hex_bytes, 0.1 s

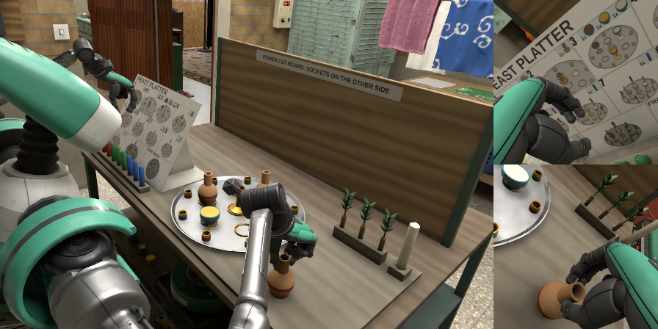R 116 519 598, 0 100 0, 73 1 69, 20, tips 15 28 124, 23 64 125, 6 63 126, -10 40 66, -22 39 59. L -380 411 1170, 0 100 1, -67 0 -74, 27, tips 15 -26 125, 24 -68 126, 6 -68 125, -10 -40 66, -21 -39 60. Base. Camera 620, 3 45 89, 100 -7 0

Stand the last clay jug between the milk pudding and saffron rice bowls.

800800800800800800D508017F28018007F18008008157FC800800800800800800800800800800800800B7C800800800800800800800800800800800800800800800800800800
